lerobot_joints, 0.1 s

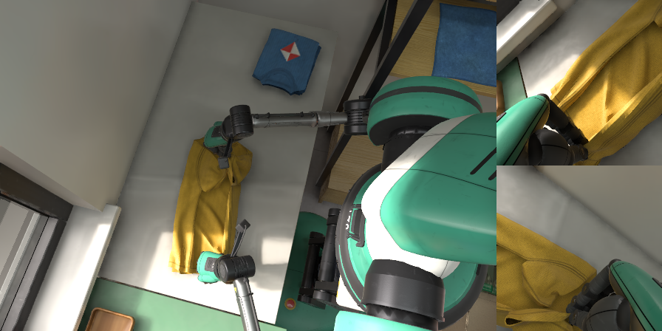R joints 7 23 -18 113 15 -93 29, 407 -190 121, -28 2 -96, 96 -8 -28, 0, tips 14 42 124, 22 49 125, 4 51 126, -13 47 121, -28 49 110. L joints 25 43 -64 115 20 -77 65, 345 106 57, -24 0 -97, -97 0 24, 0, tips 11 -42 125, 17 -53 126, 4 -55 126, -13 -47 122, -28 -49 109. Torso joints 447. Base. Camera 247 195 1199, 8 -32 -94, -97 -24 0
{"right_j1.pos": 7.0, "right_j2.pos": 23.3, "right_j3.pos": -17.8, "right_j4.pos": 113.3, "right_j5.pos": 15.4, "right_j6.pos": -92.9, "right_j7.pos": 28.9, "right_grip.pos": 0, "right_thumb_x.pos": 13.7, "right_thumb_y.pos": 42.4, "right_thumb_z.pos": 124.2, "right_index_x.pos": 21.8, "right_index_y.pos": 48.9, "right_index_z.pos": 125.2, "right_middle_x.pos": 3.7, "right_middle_y.pos": 51.1, "right_middle_z.pos": 125.7, "right_ring_x.pos": -12.6, "right_ring_y.pos": 46.8, "right_ring_z.pos": 121.5, "right_little_x.pos": -28.0, "right_little_y.pos": 48.8, "right_little_z.pos": 109.5, "left_j1.pos": 25.4, "left_j2.pos": 42.9, "left_j3.pos": -63.7, "left_j4.pos": 115.3, "left_j5.pos": 20.0, "left_j6.pos": -77.1, "left_j7.pos": 65.5, "left_grip.pos": 0, "left_thumb_x.pos": 10.8, "left_thumb_y.pos": -42.3, "left_thumb_z.pos": 124.8, "left_index_x.pos": 17.0, "left_index_y.pos": -53.5, "left_index_z.pos": 126.2, "left_middle_x.pos": 4.1, "left_middle_y.pos": -55.2, "left_middle_z.pos": 125.7, "left_ring_x.pos": -12.6, "left_ring_y.pos": -46.8, "left_ring_z.pos": 121.5, "left_little_x.pos": -28.0, "left_little_y.pos": -49.2, "left_little_z.pos": 109.2, "t1.pos": 447.0, "forward.pos": 0.0, "left.pos": 0.0, "turn_left.pos": 0.0}

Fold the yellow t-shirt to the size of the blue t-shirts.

{"right_j1.pos": 10.8, "right_j2.pos": 23.0, "right_j3.pos": -19.0, "right_j4.pos": 106.5, "right_j5.pos": 18.5, "right_j6.pos": -90.3, "right_j7.pos": 23.3, "right_grip.pos": 0, "right_thumb_x.pos": 22.3, "right_thumb_y.pos": 86.0, "right_thumb_z.pos": 95.5, "right_index_x.pos": 17.9, "right_index_y.pos": 22.8, "right_index_z.pos": 110.8, "right_middle_x.pos": 5.2, "right_middle_y.pos": 36.3, "right_middle_z.pos": 117.7, "right_ring_x.pos": -12.6, "right_ring_y.pos": 47.5, "right_ring_z.pos": 121.4, "right_little_x.pos": -27.9, "right_little_y.pos": 48.8, "right_little_z.pos": 109.5, "left_j1.pos": 26.3, "left_j2.pos": 41.5, "left_j3.pos": -63.0, "left_j4.pos": 112.4, "left_j5.pos": 22.6, "left_j6.pos": -77.7, "left_j7.pos": 64.4, "left_grip.pos": 0, "left_thumb_x.pos": 18.0, "left_thumb_y.pos": -71.1, "left_thumb_z.pos": 111.9, "left_index_x.pos": 19.7, "left_index_y.pos": -35.1, "left_index_z.pos": 118.8, "left_middle_x.pos": 4.8, "left_middle_y.pos": -46.5, "left_middle_z.pos": 122.3, "left_ring_x.pos": -12.6, "left_ring_y.pos": -46.7, "left_ring_z.pos": 121.5, "left_little_x.pos": -27.9, "left_little_y.pos": -49.4, "left_little_z.pos": 109.1, "t1.pos": 447.0, "forward.pos": -0.1, "left.pos": 0.0, "turn_left.pos": 0.0}
